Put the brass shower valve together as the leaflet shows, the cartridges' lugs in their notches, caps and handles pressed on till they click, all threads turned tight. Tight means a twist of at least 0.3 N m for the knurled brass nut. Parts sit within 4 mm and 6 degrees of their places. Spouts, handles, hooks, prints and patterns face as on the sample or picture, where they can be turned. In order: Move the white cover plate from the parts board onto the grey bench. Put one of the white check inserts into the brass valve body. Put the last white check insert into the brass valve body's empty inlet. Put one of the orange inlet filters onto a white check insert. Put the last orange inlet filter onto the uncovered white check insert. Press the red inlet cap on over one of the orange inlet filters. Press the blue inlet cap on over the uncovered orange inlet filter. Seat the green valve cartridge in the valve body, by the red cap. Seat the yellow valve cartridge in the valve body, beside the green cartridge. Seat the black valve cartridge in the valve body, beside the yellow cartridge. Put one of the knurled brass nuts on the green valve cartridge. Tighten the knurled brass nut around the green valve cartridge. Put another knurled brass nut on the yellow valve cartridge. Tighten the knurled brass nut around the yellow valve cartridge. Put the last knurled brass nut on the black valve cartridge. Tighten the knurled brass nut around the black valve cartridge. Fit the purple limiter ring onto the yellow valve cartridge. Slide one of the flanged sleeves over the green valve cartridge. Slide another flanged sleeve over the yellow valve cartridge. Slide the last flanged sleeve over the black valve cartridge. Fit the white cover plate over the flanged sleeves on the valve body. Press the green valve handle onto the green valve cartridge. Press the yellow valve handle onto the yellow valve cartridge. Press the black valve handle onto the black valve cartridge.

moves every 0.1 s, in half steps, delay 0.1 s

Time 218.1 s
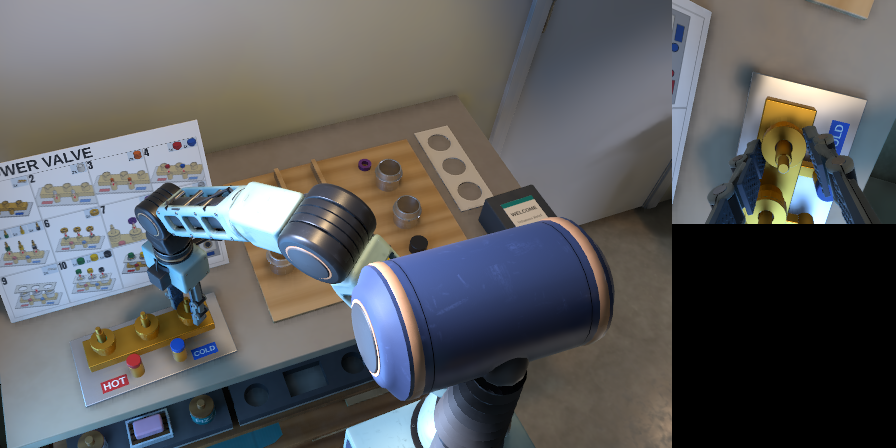C552 R446783411501600500573499432042e506667367

R503500503503602501500
R503500503503602501500
R503500503503596501510
R503500503504560500500
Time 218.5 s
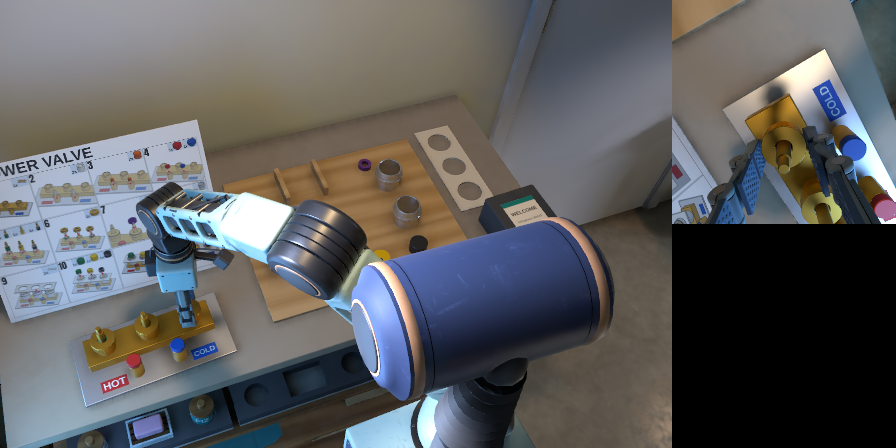C552 R446784411500600499506499400042e503668362

hold
R501500497502502499500
R499500498500492500500
R500500500500456500500
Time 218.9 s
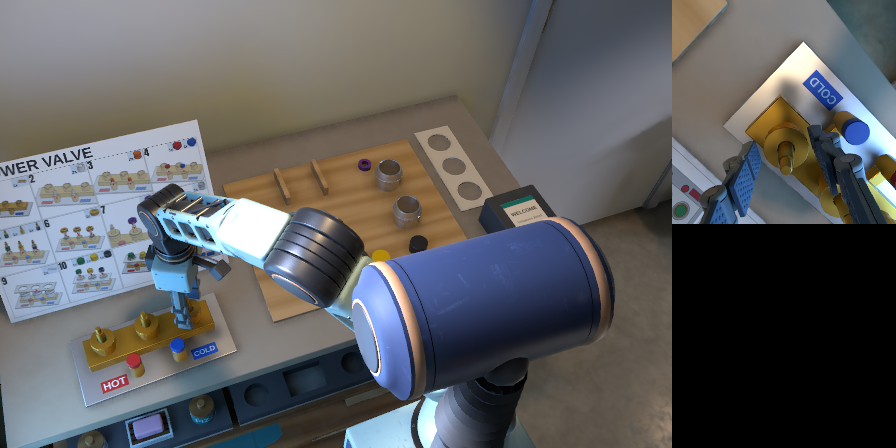C552 R446783412500600501490501401053e502669360

R500500500500418500500
R500500500499400498500
R500500500499396498500
R500500500500398500500
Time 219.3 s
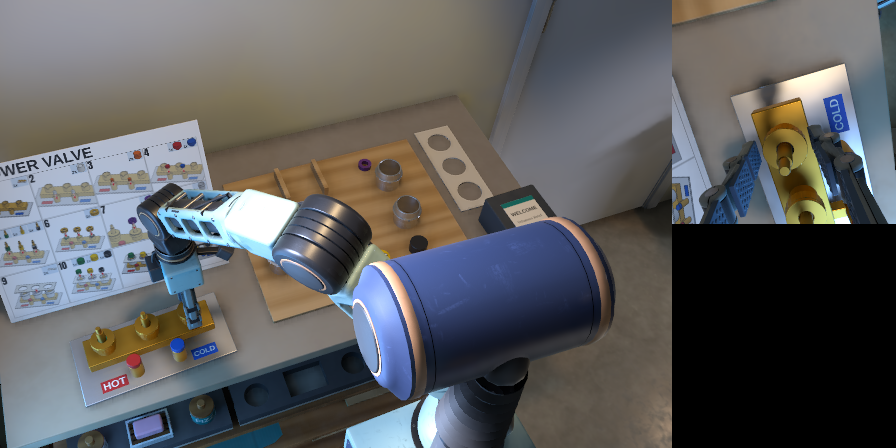C552 R446783412500600501547500412053e504668363

R500500500500396500500
R500500500500396500500
R499500498500396500500
R500500500499398498500
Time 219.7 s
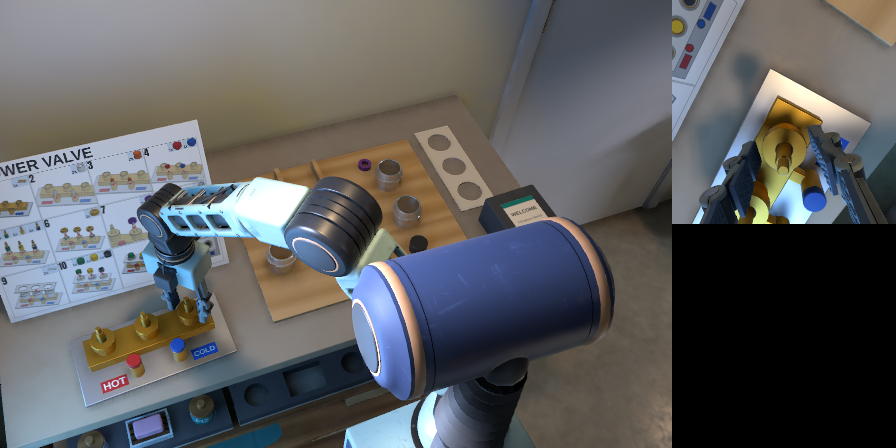C552 R446783412500600501596501471053e507666369

R500500500499398498500
R500500500500398500500e509500518
R500500500500398500500
R499500498500398500500
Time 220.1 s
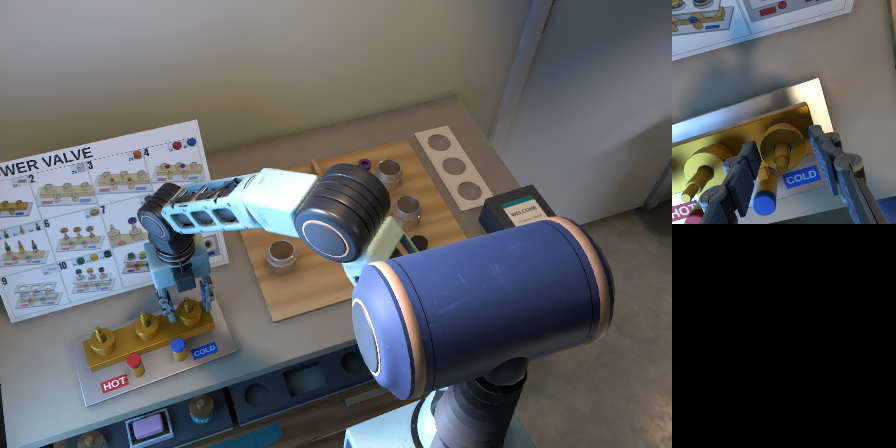C552 R446783412500600501589500545053e510666374

R500500500499404498500
R500500500499438498500
R500500500500478500500
hold
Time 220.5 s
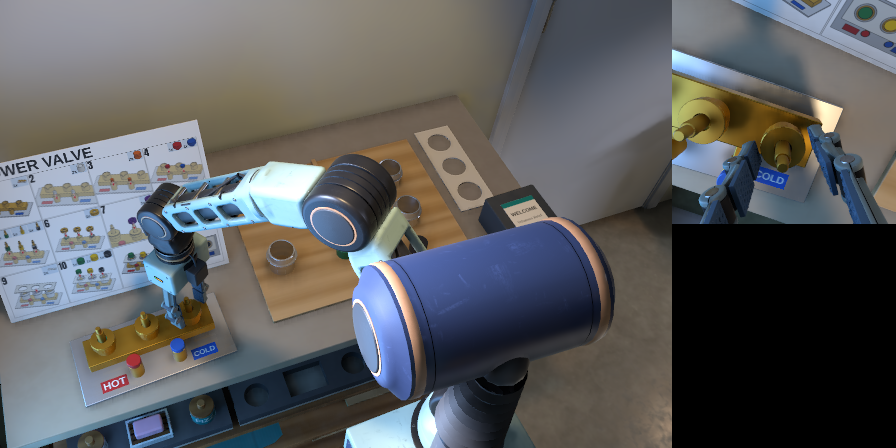C552 R446783412500600501551499586053e512666378

R500500500500502500479
hold
hold
hold
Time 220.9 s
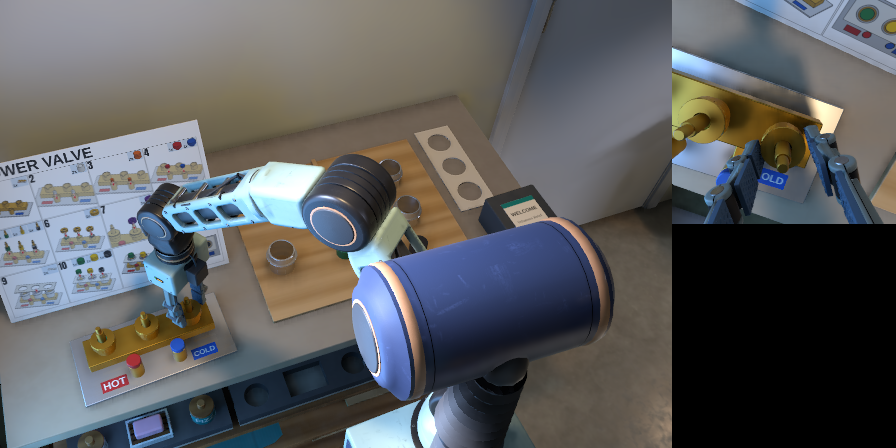C552 R446784411500600501552499586043e512666378

hold
hold
hold
hold
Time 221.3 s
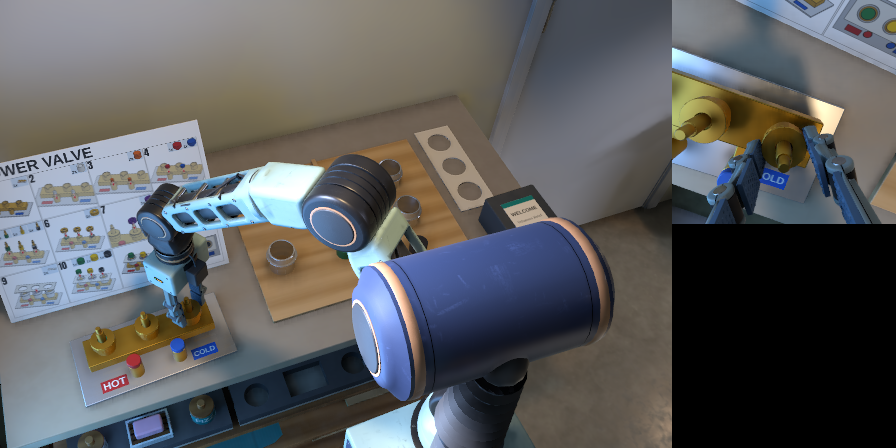C552 R446784411500600501552499586043e512666378

R501500502500544500500
R501500502500588500500
R501500502501604502500
R501500502501606502500
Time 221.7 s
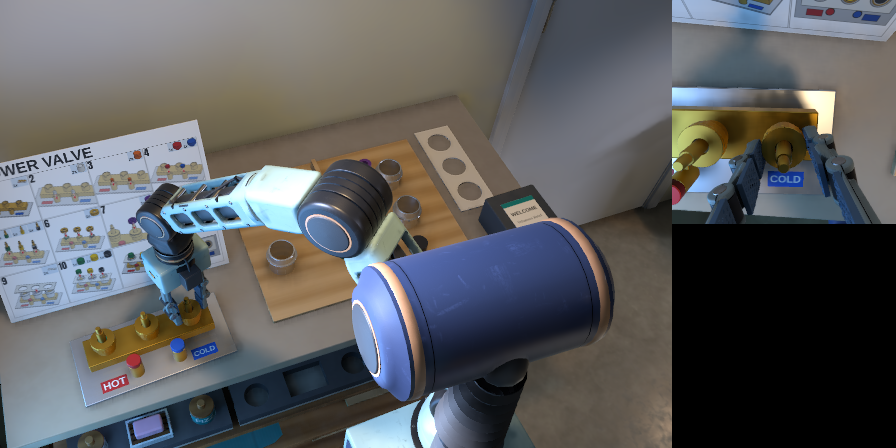C552 R446784411500600501582499558042e511666376

R501500502501606502500
R501500502501600502500
R503500501501582502500
R503500501501562502500
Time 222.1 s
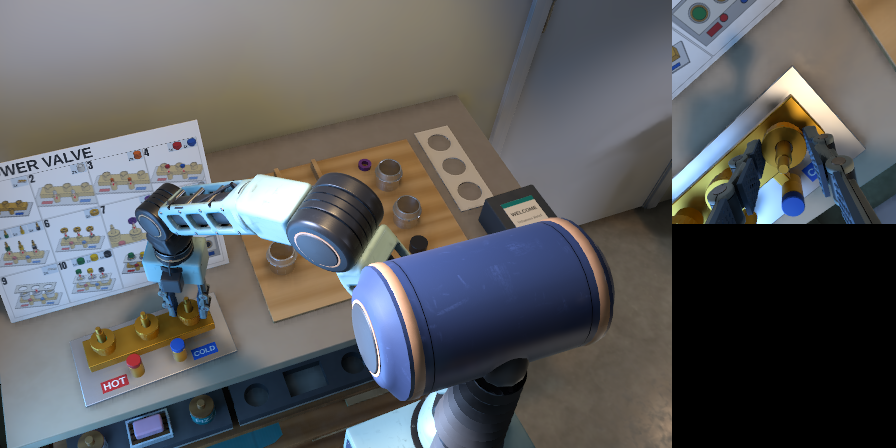C552 R446784411501600500599499486042e508667371

R503500501501550502500
R503500501501546502500
R503500501503546501500
R503500501503546501500
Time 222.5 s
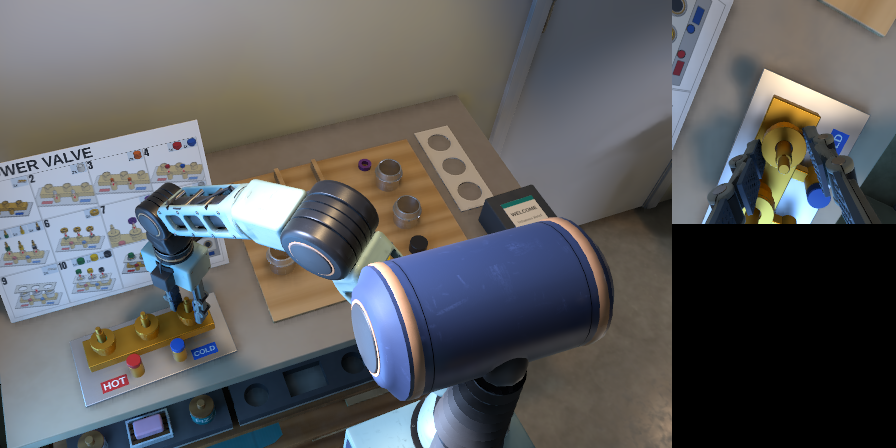C552 R446784411501600500587499450042e507667368

R503500501503546501500
R503500501503548501500
R503500501503548501500
R503500501503544501500
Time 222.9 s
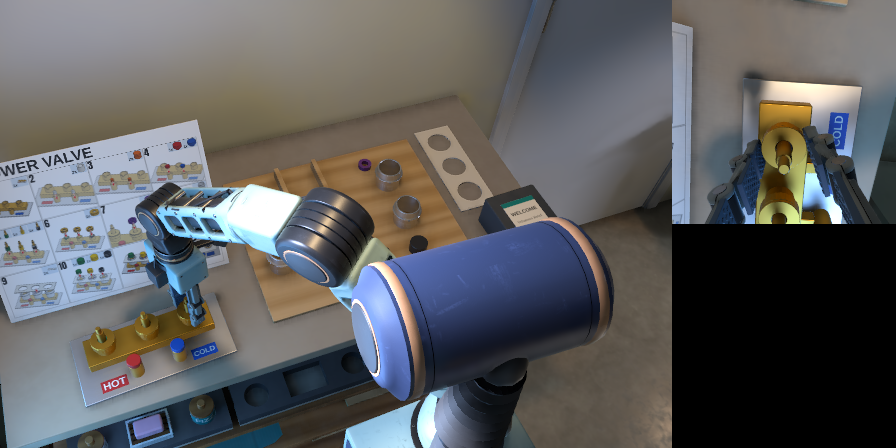C552 R446784411501600500565499424042e505667366

R500500500500486500500
hold
hold
hold
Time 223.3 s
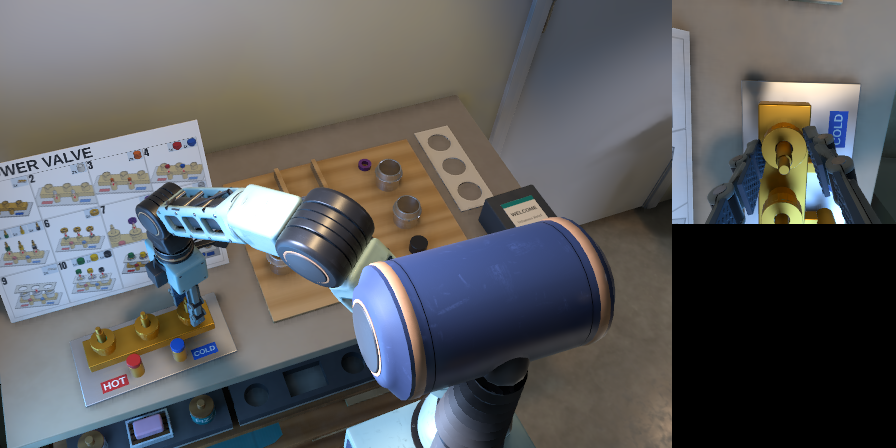C552 R446784411501600500565499424042e505668366

R500500500500496500500
R500500500500498500500
R500500500500504500500
R500500500500510500500
R500500500500516500500
R500500500500514500500
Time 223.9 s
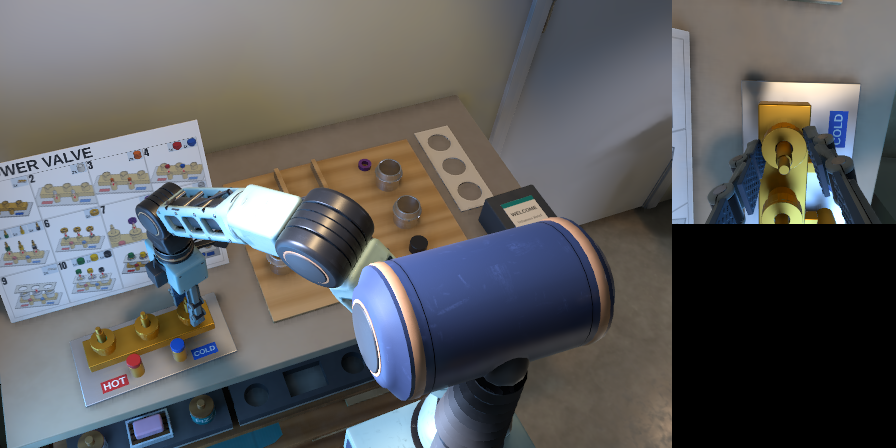C552 R446784411501600500565499424042e505668366

R500500500500510500500
hold
hold
R500500500500504500512
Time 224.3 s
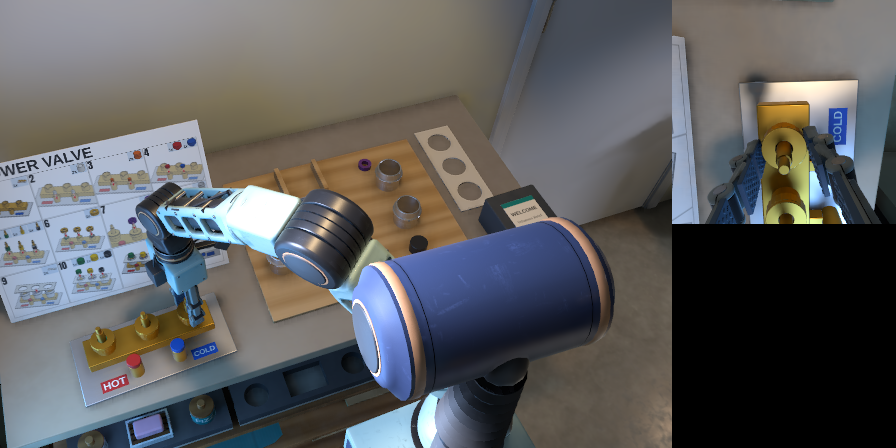C552 R446784411501600500561499421042e505668365

hold
hold
hold
R500492500
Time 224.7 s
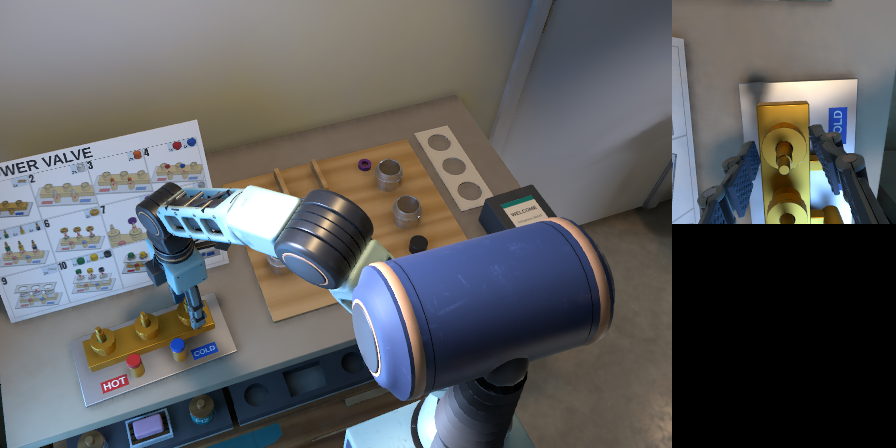C552 R446784411500600500560499420054e505668365

R500476500500498500500
R505454507500492500500
R516430519500484500500
R532422541500478500492
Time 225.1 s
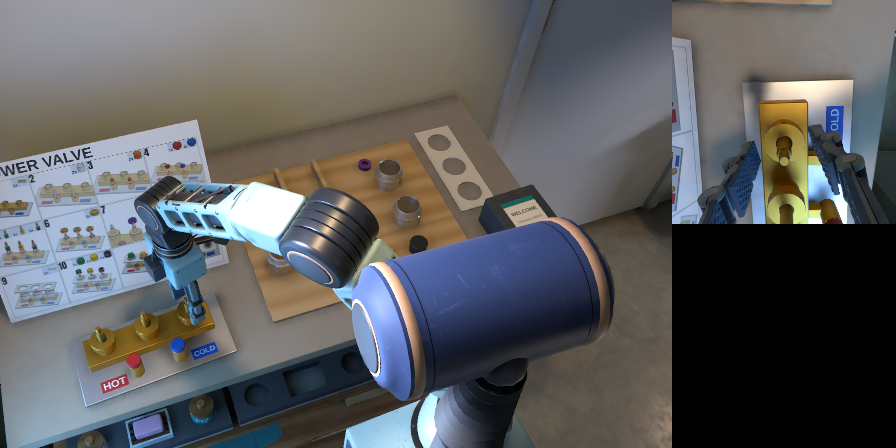C552 R446778412500600500562500421054e507666365

R549440562500474500500
R561464577500476500500
R567484585499478498500
R568492587499478498500
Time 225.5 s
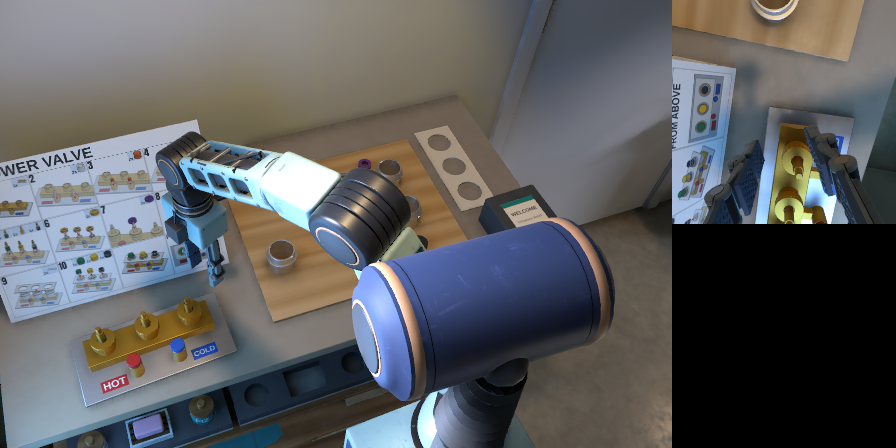C552 R456765424500600500574500433046e516661369

R568496587500480500500
R567498585500480500500
R570498586502480499500
R568500587502480499500
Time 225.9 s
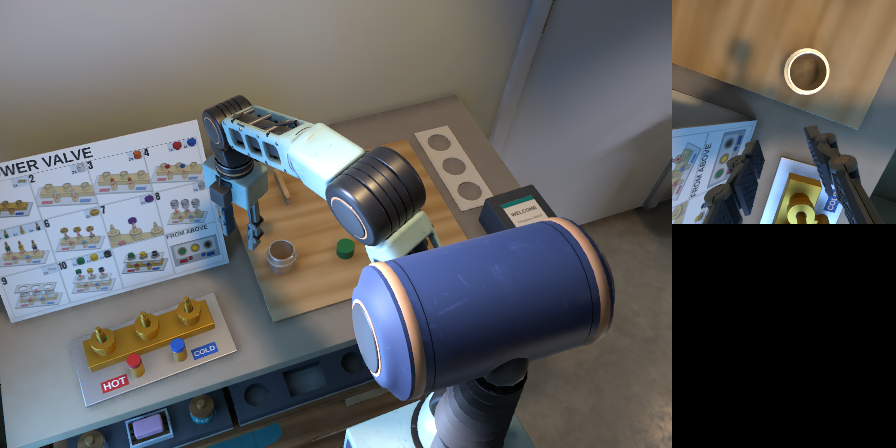C552 R471764443500600499584500446046e520661378

R570502586500480500500
R568506587500480500500
R568508587502480499500
R566510583502478499500
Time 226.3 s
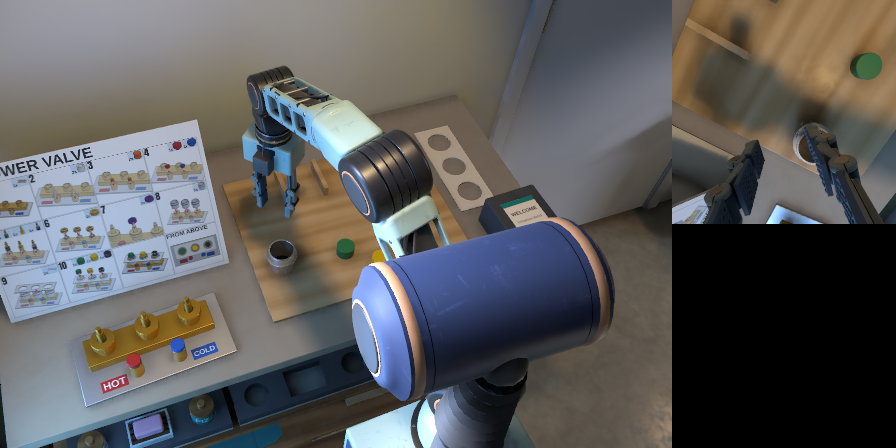C552 R486764462500600499591500459046e523664388

R567512585500478500500
R570514588500476500500
R567516585502476499500
R564516584503478501500
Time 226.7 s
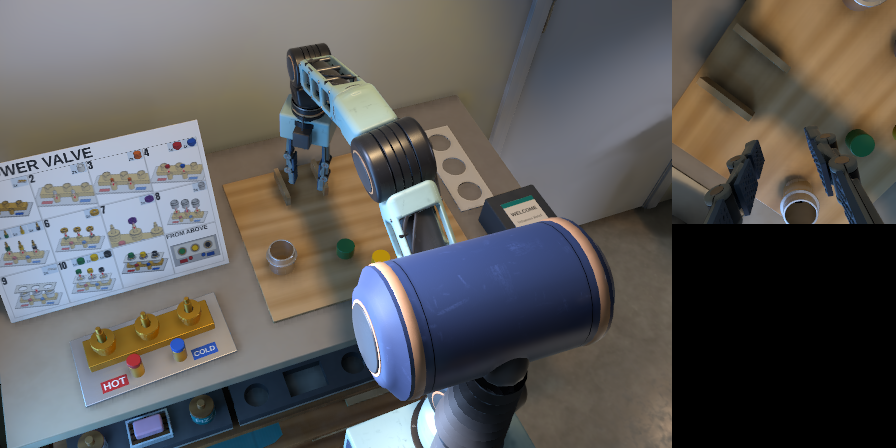C552 R501767480500600499597500476046e527670401

R567518585503478501500
R567520585500478500500
R567520585502478499500
R566524583503478501500
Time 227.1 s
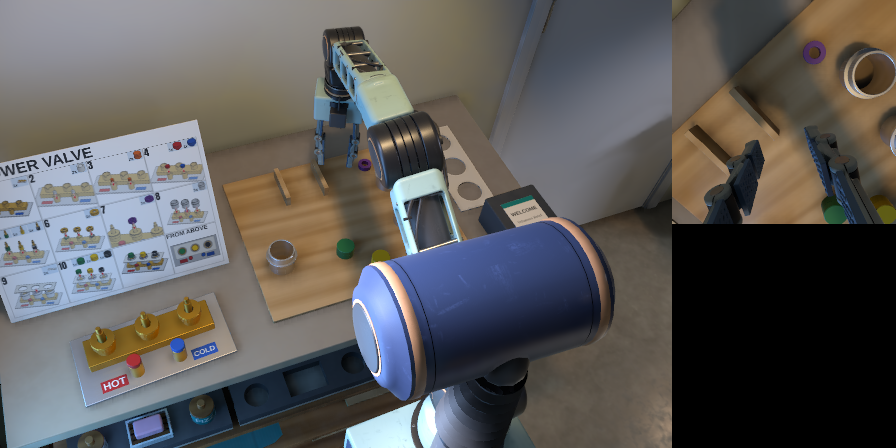C552 R516771499500600499600500493046e533681415

R563530580503476501500
R549536562500480500500
R525538535502486499500
R507530512503490501500
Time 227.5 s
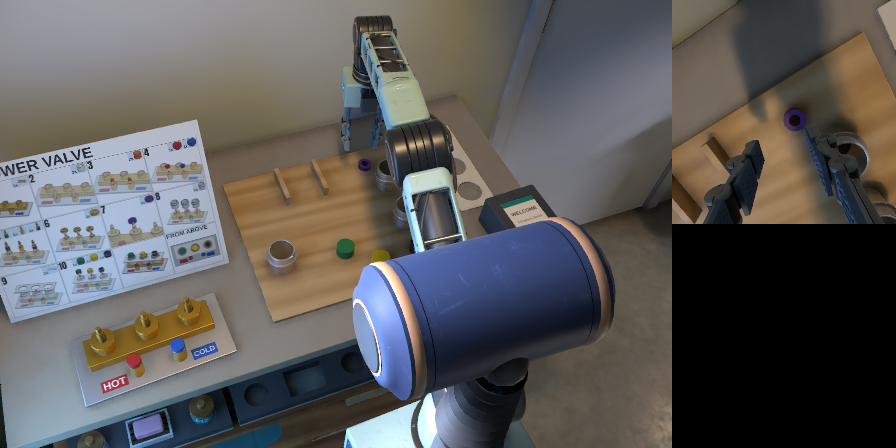C552 R529777515500600499600500509046e541698429

R499514503
hold
hold
hold
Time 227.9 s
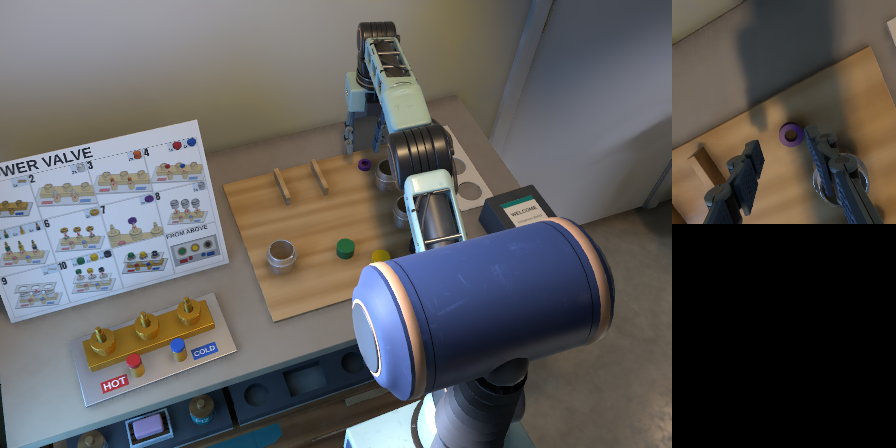C552 R530781517499600500599501514046e542700430

R505500496499502498500
R508500493
R510498492502502499500
R508498493502502499500
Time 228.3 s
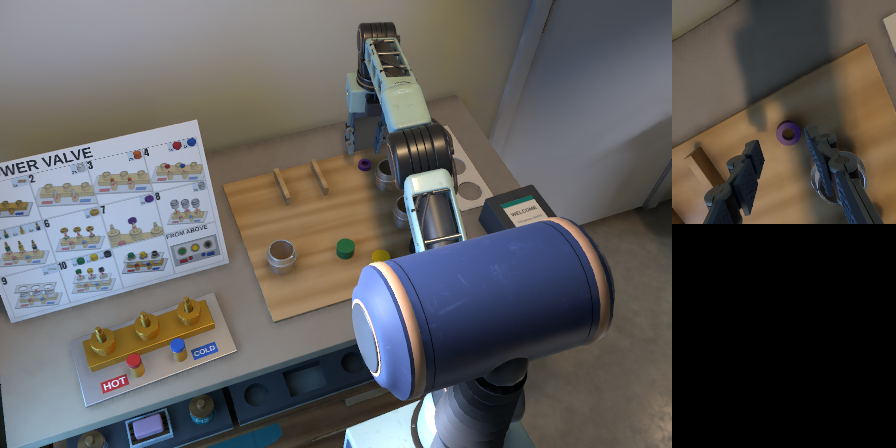C552 R531781516500600500599500513046e542699430

R505500496500502500500
hold
hold
hold
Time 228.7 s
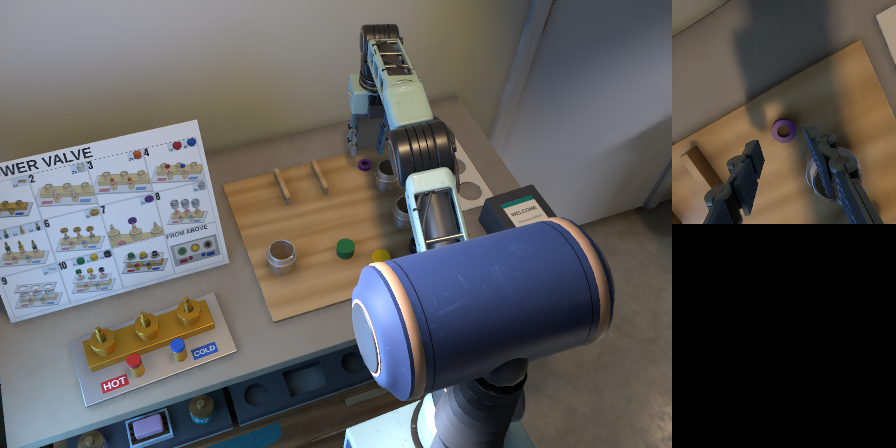C552 R532781515500600500599500512046e542697428

R500516500
R500532500
R500546500
R499546498
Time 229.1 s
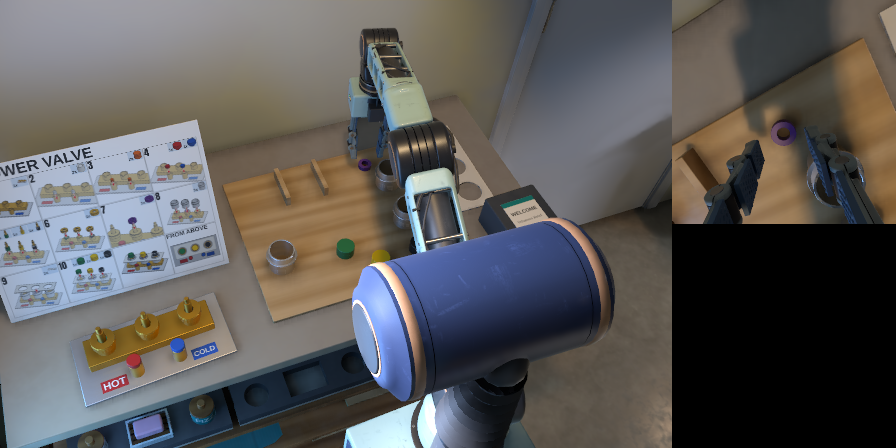C552 R532785515500600500599500511046e542698429

R500536500
R500520500
R500508500
hold
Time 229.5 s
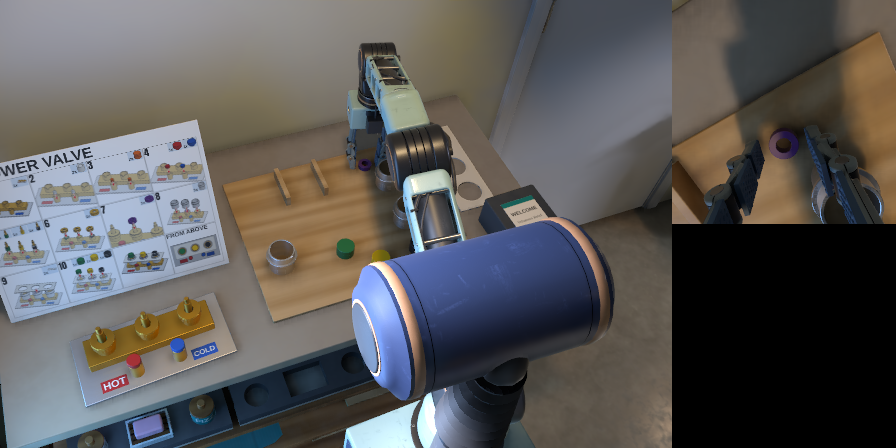C552 R532792515500600500599500512046e541700430

hold
R500500500500500500471
hold
hold
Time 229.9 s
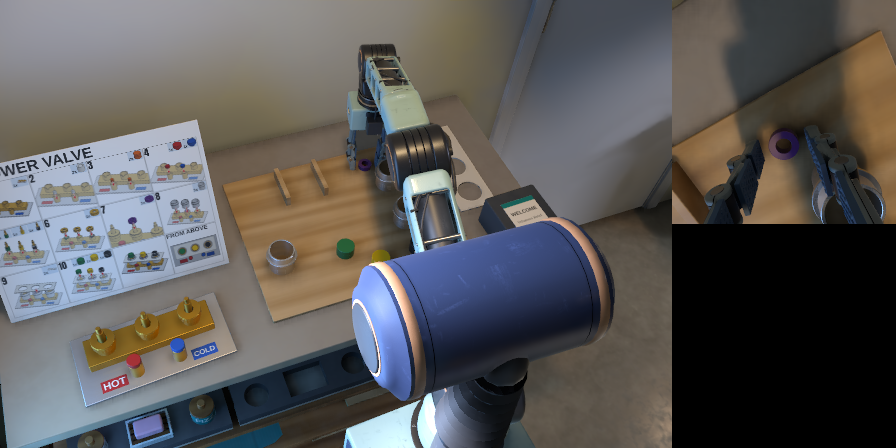C552 R532792515500600500599500512043e541700430

hold
hold
hold
hold
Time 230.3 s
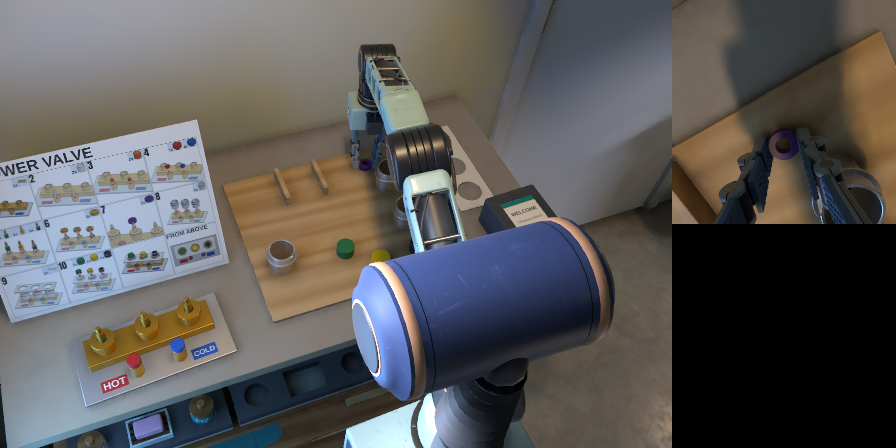C552 R532792515500600500599500512028e541700430

hold
hold
hold
R500484500
R497464499
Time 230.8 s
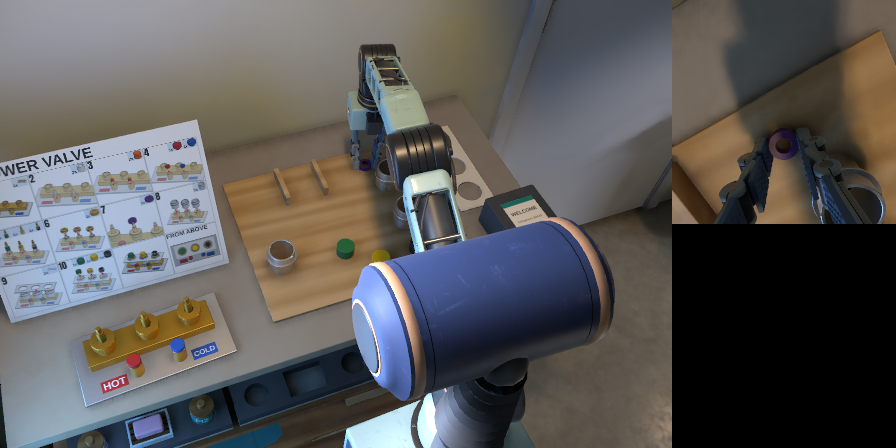C552 R532792515500600500599500512028e541700430

R490436491
R480420478
R463420457e475438459
R448440441
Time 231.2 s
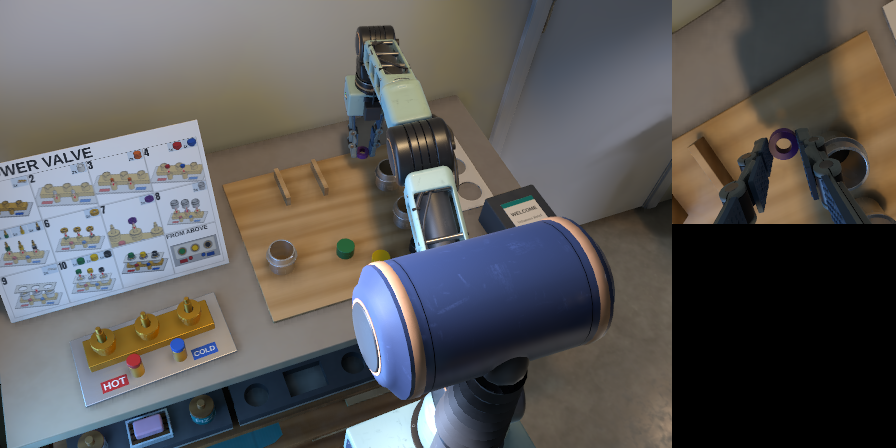C552 R529778512500600501599500511028e541693426

R432460428
R431476425
R430482423
R430484423
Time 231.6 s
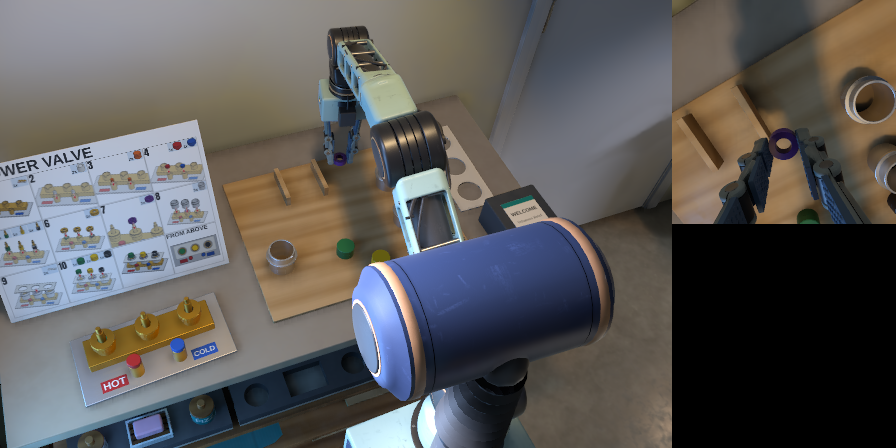C552 R515770496500600501599500512028e534679414

R428484423498498501500
R428484423
R427484422
R429486421
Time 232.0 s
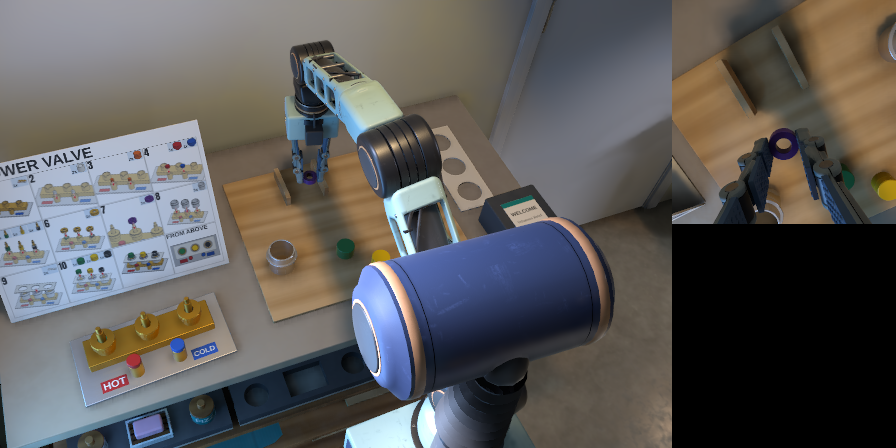C552 R499766479500600501599500512028e529670402

R427488422
R428490423
R427492422
R426492420
